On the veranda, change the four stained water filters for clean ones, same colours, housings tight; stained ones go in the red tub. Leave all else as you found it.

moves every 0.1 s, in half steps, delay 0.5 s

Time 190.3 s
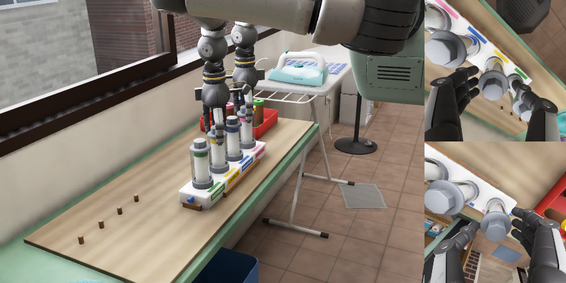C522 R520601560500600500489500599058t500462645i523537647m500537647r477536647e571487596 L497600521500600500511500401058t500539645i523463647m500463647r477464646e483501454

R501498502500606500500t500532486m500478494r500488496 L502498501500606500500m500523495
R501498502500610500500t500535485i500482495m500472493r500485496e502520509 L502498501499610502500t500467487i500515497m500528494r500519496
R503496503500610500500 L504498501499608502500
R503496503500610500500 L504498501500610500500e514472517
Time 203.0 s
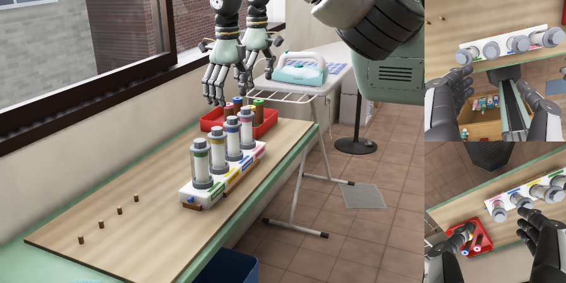C522 R529573556499600500427499432080t500450644i523548646m500548646r477548646e584477600 L506572517500600500572500569080t500549645i523452647m500452647r477452647e498465450

L502500499
hold
R500500500
L501500498
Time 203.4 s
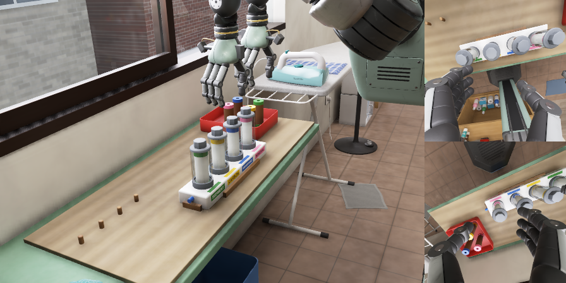C522 R529572556500600500427500432080t500450644i523548646m500548646r477548646e585477600 L506572517500600500572500569080t500549645i523452647m500452647r477452647e498465450

R502500499
L502500499
hold
hold
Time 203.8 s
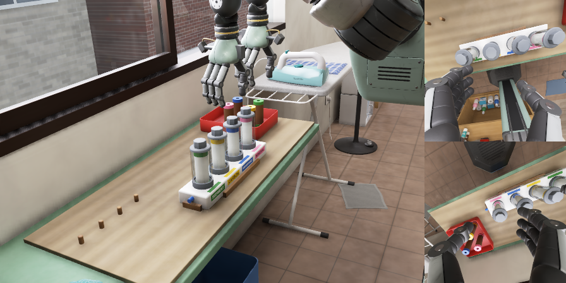C522 R529572556500600500427500432080t500450644i523548646m500548646r477548646e585477600 L506572517500600500572500569080t500549645i523452647m500452647r477452647e498465450

hold
hold
hold
hold
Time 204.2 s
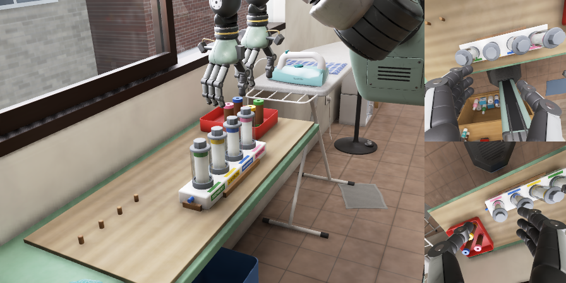C522 R529572556500600500427500432080t500450644i523548646m500548646r477548646e585477600 L506573517500600500572500569080t500549645i523452647m500452647r477452647e498465450

hold
hold
hold
hold
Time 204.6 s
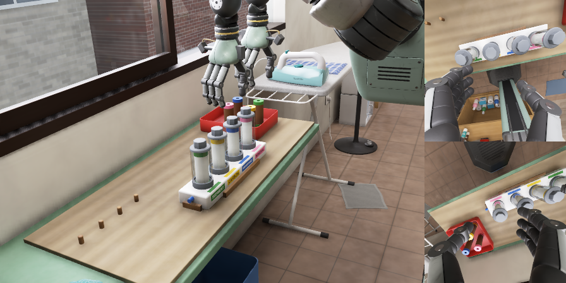C522 R529572556500600500427500432080t500450644i523548646m500548646r477548646e585477600 L506573517500600500572500569080t500549645i523452647m500452647r477452647e498465450

done
